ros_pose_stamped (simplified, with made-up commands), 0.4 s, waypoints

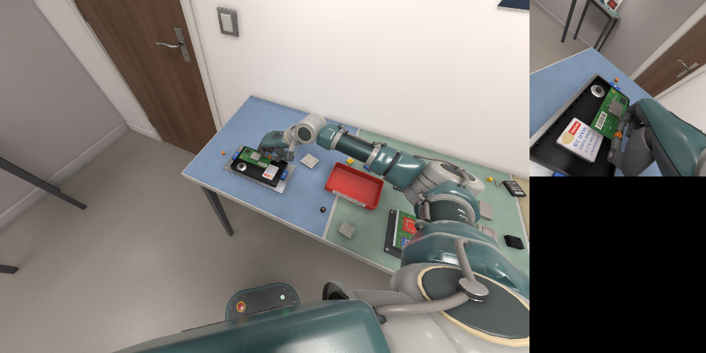R 563 -119 25, 6 6 -100, 62 78 8, 1, tips 18 33 106, 19 56 108, 6 43 69, -10 40 61, -21 40 55. Base. Head -11 57. Camera 122 -18 586, 54 -10 -84, -19 -98 0
pose: {position: {x: 0.5627, y: -0.1193, z: 0.0246}, orientation: {x: 0.327, y: 0.944, z: 0.037, w: 0.018}}
gripper: {position: 0.0011}
thumb: {thumb_x: 0.0180, thumb_y: 0.0334, thumb_z: 0.1065}
index: {index_x: 0.0186, index_y: 0.0556, index_z: 0.1080}
middle: {middle_x: 0.0064, middle_y: 0.0434, middle_z: 0.0693}
ring: {ring_x: -0.0097, ring_y: 0.0402, ring_z: 0.0611}
little: {little_x: -0.0208, little_y: 0.0402, little_z: 0.0549}
base: {forward: 0.0000, left: 0.0000, turn_left: 0.000}
head: {pan: -0.191, tilt: 0.986}

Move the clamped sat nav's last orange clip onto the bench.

pose: {position: {x: 0.5626, y: -0.1192, z: 0.0232}, orientation: {x: 0.328, y: 0.944, z: 0.037, w: 0.018}}
gripper: {position: 0.0005}
thumb: {thumb_x: 0.0194, thumb_y: 0.0489, thumb_z: 0.0970}
index: {index_x: 0.0214, index_y: 0.0395, index_z: 0.0973}
middle: {middle_x: 0.0064, middle_y: 0.0434, middle_z: 0.0644}
ring: {ring_x: -0.0096, ring_y: 0.0411, ring_z: 0.0573}
little: {little_x: -0.0212, little_y: 0.0411, little_z: 0.0516}
base: {forward: 0.0000, left: 0.0001, turn_left: 0.000}
